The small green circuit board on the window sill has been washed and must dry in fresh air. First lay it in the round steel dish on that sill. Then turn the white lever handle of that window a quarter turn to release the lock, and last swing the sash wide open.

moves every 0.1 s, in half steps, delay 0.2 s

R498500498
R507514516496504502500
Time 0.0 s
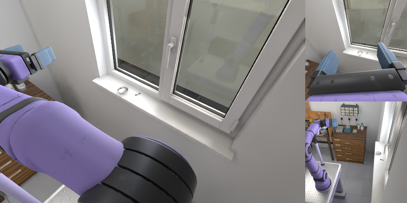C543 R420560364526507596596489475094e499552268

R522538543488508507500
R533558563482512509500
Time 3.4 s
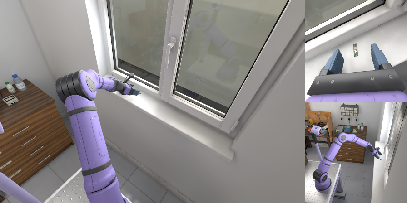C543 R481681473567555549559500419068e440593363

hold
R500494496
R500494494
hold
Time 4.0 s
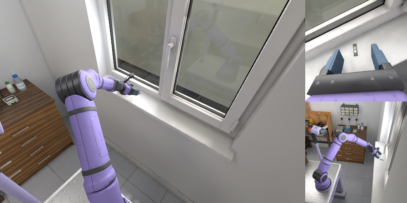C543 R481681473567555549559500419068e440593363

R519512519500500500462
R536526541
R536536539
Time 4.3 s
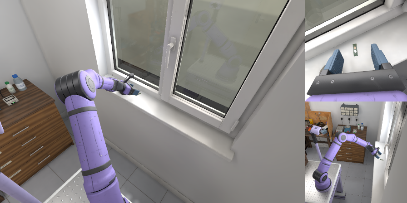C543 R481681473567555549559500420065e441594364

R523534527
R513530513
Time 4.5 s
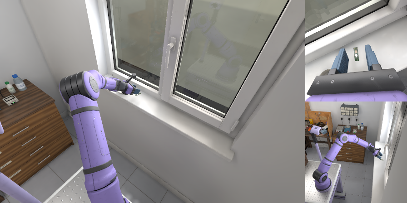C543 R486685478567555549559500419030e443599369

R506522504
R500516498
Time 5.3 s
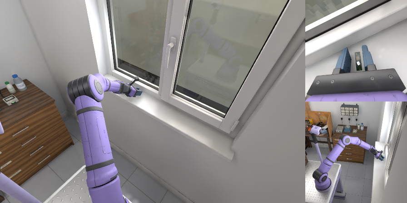C543 R488692482567555549559500420020e443604372

R502500496
hold
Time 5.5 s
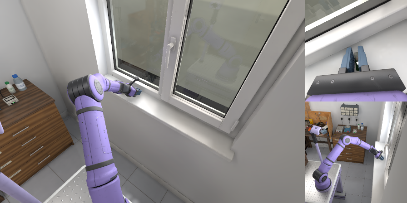C543 R488692482567555549559500420012e443604373

hold
R496478494500498500500
R488454493500496500500
R470436493500492500500
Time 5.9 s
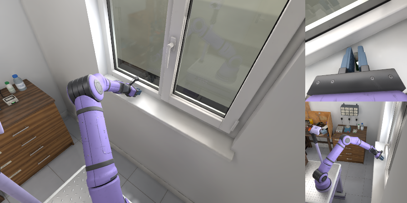C543 R488692481567555549559500420012e443603372

R454434496500486500500
R432444503500484500500
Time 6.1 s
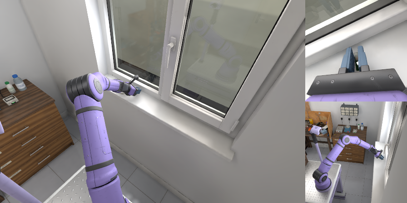C543 R486686481566555551561500421012e443598369

R418466509500484500500
R414490512502482500500
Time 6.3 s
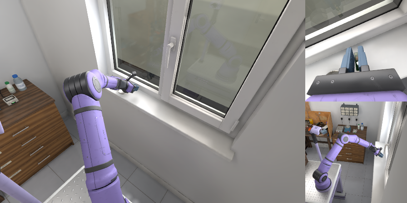C543 R480679481563555555566500425012e442594365

R420506511502484500500
R436518507500488500500
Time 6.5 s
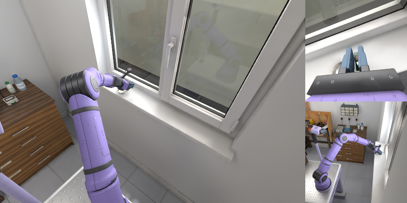C543 R471677482559555559570500429012e440594364

R454520504500492500500
R476512501
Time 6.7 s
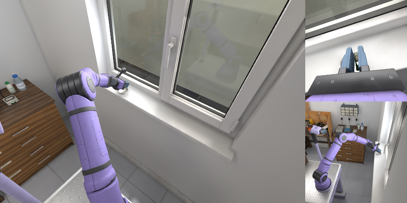C543 R462678484556555562574500433012e437596364

hold
hold
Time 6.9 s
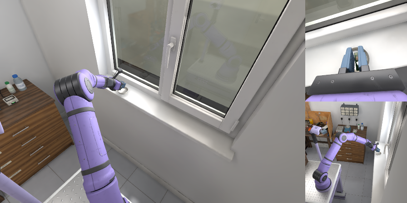C543 R458681484555555563576500435012e436597364

hold
R510512506e494514508
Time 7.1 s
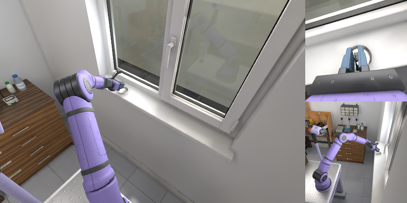C543 R458681484554555563576500435012e436597364

R516528511
R514534509
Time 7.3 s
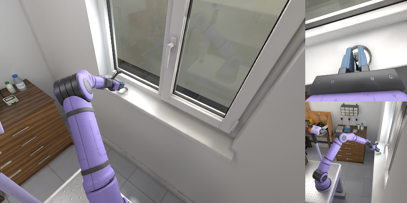C543 R459682485554555563576500435012e435598365

R508526504
R502522500
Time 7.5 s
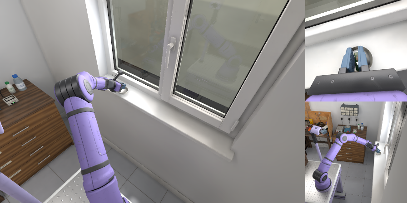C543 R460686487555555563576500435012e435601367

R500516498
R500512498
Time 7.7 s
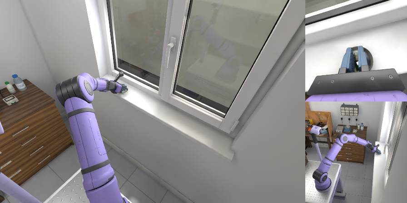C543 R461690487555555563576500435012e434603368

R500508498500500500510
R500502498500500500508
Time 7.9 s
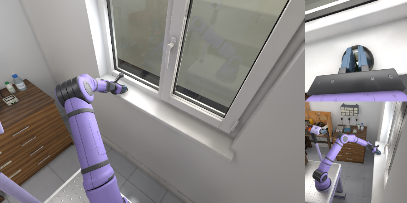C543 R461691487554555563576500435012e434604369

hold
hold
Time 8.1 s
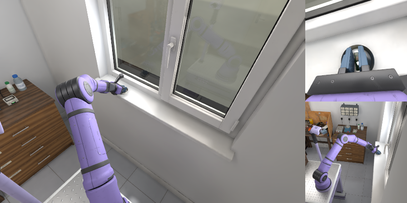C543 R461691487554555563576500435020e433605369

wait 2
R502472494
R506444490
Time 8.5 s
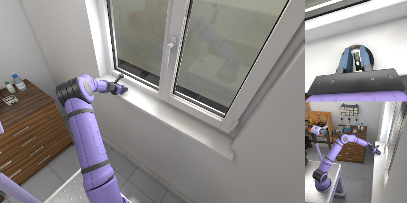C543 R461691487554555563576500435020e433605369

R513418481
R523408473500498500500
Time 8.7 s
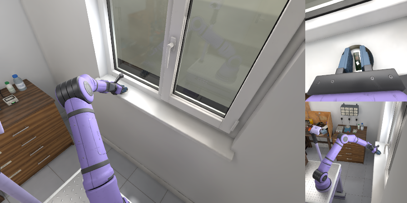C543 R461688487555555563576500435020e435601367

R529404465
R532408461500498500529
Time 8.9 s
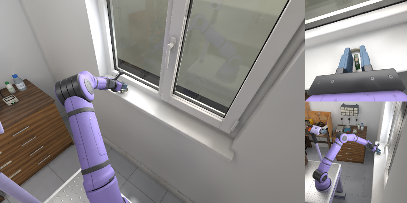C543 R463678484554555563576500435020e438593363

R536410458500498500500
R538412456500498500500
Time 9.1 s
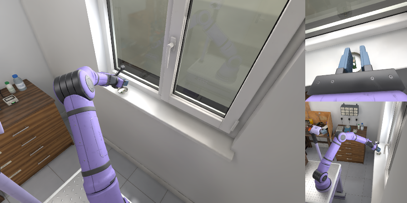C543 R467666479553555564577500436022e442586357

R540414454500498500500
R542416454500498500500
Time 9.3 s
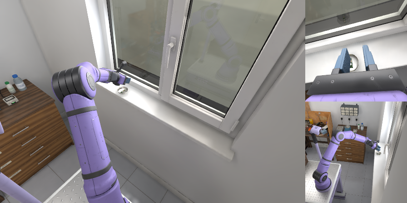C543 R470659476553555564577500436050e446579351

R544418452500498500500
R544422452500498500500
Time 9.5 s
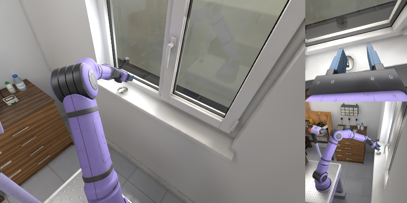C543 R475649471553555565578500437049e451572344

R548420450500498500500
R548422450500498500500
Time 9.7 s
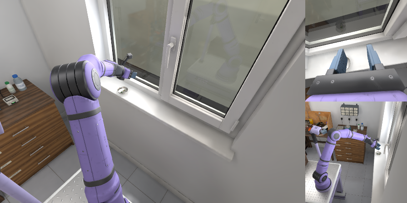C543 R481639465552555566579500438049e456567337

R550424450500498500500
R552424450500498500500
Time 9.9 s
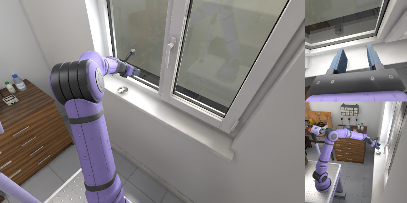C543 R486630460551555566579500439049e461562330

R552428452500498500500
R556428452502498500500
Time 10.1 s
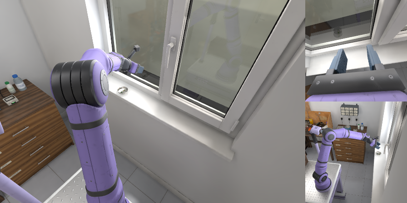C543 R491624456551555566580500439049e466558323

R560432449502498500500
R562434449500498500500
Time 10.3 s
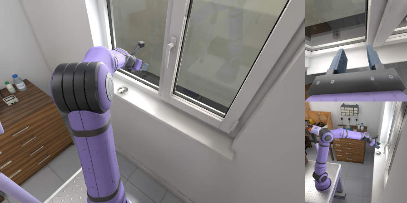C543 R497616450550555567580500440049e470555316

R566438453500498500500
R568444457500498500500
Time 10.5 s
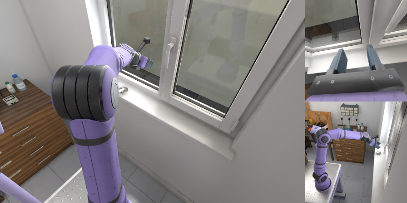C543 R504609445550555568581500441049e474553309

R563460465
R553474476
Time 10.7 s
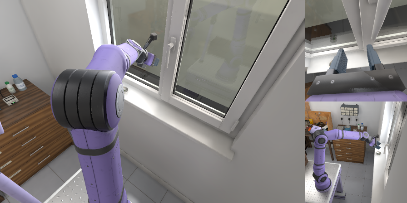C543 R511602440549555568581500441049e477552303

R529486487
R508494494
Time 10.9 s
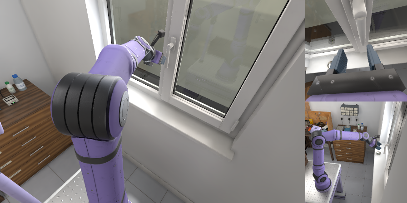C543 R519599436549555568581500442049e478551301

R500498498
hold
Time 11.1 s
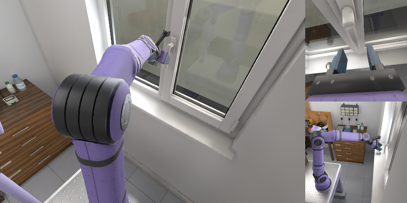C543 R521598436549555568581500442049e479551301

hold
hold
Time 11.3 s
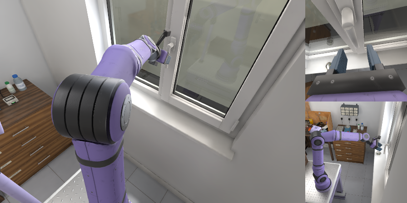C543 R521598436549555568581500442049e479551301

hold
R496498496
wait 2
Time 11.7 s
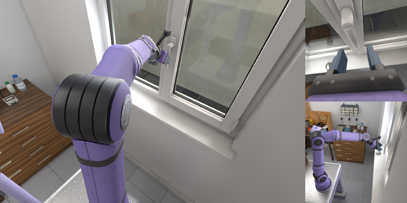C543 R521598436549555568581500442049e479551301

R498498498
hold
R504508508
R515528525
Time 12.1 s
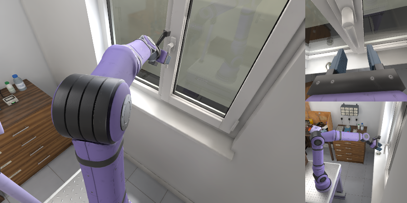C543 R521598436549555568581500442049e478551301

R524542539
R526542543e488514559
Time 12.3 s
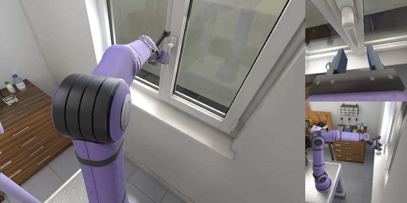C543 R522600438549555568581500442049e478552304

R524534537502498500490
R515522527
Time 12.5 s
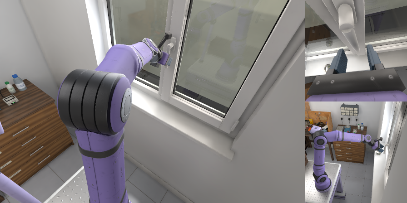C543 R526606444549555568581500441049e477554311

R513512513
R504504504
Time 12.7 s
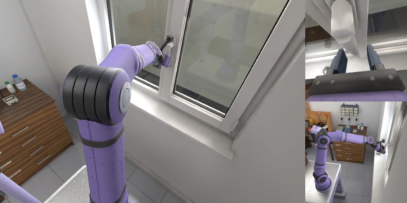C543 R527609447548554569582500442039e477555315

hold
R498498498500500498460
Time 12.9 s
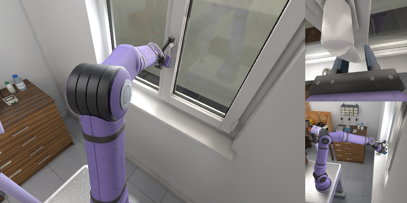C543 R528610448548554569582501442039e477555316

hold
hold
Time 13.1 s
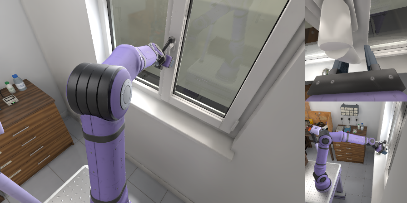C543 R528610448548554569582500442029e477555317

hold
hold
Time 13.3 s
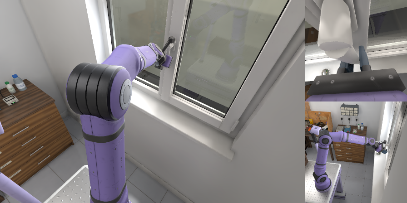C543 R529610448549554569582500442017e477555317

hold
R506498492494500490500
R515496485485500481500
R527494477477502469500
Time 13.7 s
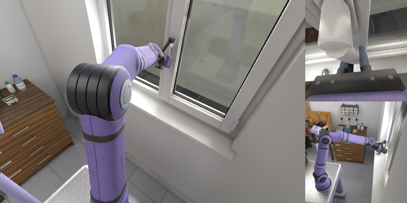C543 R528610448549554568582498443017e477555316

R537490472472502463500
R541486470472502461500
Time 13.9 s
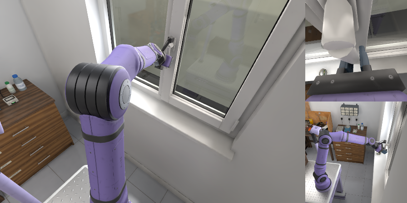C543 R530610447553554566581490443018e476555316

R541482470472502461500
R539478470472502461500
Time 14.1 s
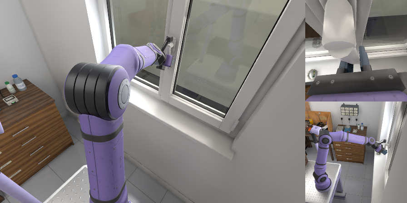C543 R532609445559553562580476444018e476555317

R537474472472502461500
R535470475474502463500
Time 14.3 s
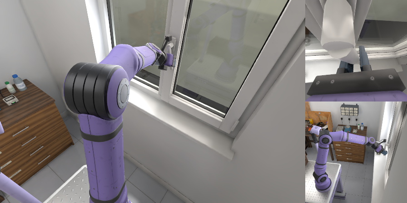C543 R536608443566550556575459448017e476555317

R533468475474502463500
R531466477474502461500
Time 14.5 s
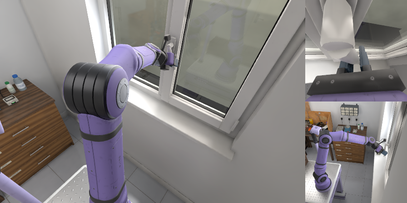C543 R538607441570547553571450451017e475555317

R529462479474502461500
R525460481476502463500
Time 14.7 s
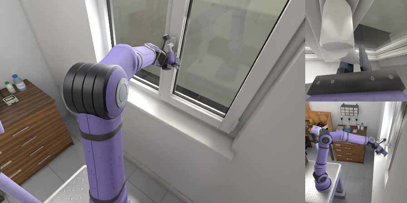C543 R540605440575543550565438455017e475556317

R523458481476502463500
R521456483476502461500
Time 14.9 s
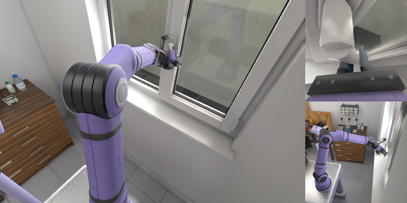C543 R542603438580539546557428461017e474556318

R517454483476502461500
R513446485476502463500e486502507
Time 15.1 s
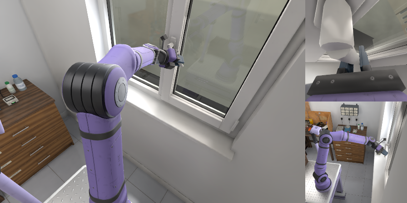C543 R544600437584533543549419467017e474556318

R509444488476500463500e486502507
R508446490476500463500e492502506
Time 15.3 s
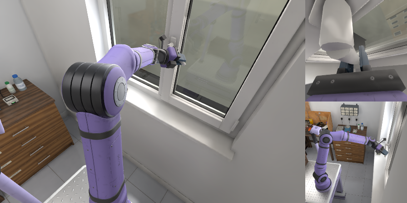C543 R545598436588526540539412474017e473556319

R504446494478500465500
R502446496481500467500
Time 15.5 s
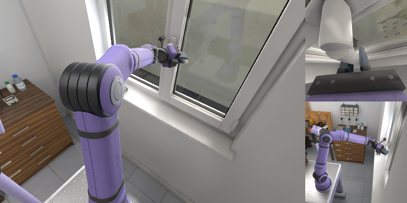C543 R546594435590518538527405482017e472556319

R498446498481500467500
R496446500483500469500
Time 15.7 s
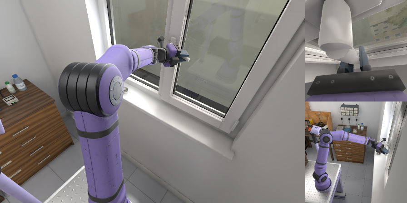C543 R547591435592511537516402490017e471557320

R494450500485500475500
R494460502491500484500
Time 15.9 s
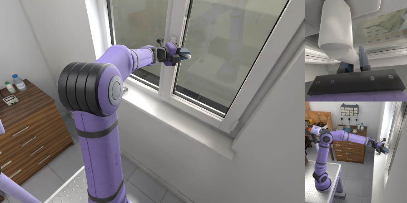C543 R547587435593502536503400500017e471557320

hold
hold
